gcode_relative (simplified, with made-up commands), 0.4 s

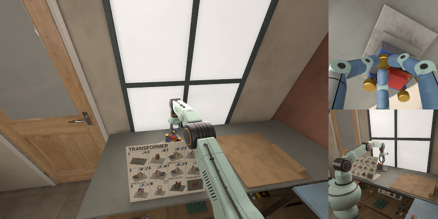R 698 38 116, -1 0 -100, -94 -33 1, 16, tips 0 -15 146, 13 9 146, -15 8 146. Base. Camera 57 198 734, 84 -11 -53, -13 -99 0

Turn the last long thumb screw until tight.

G91 G1 X-0.1 Y-0.2 Z3.5 A0.0 B0.0 C39.3 S24.8
M100 (thumb) 0.0 -4.2 0.0
M100 (index) 5.4 2.5 0.8
M100 (middle) -4.0 2.5 0.4
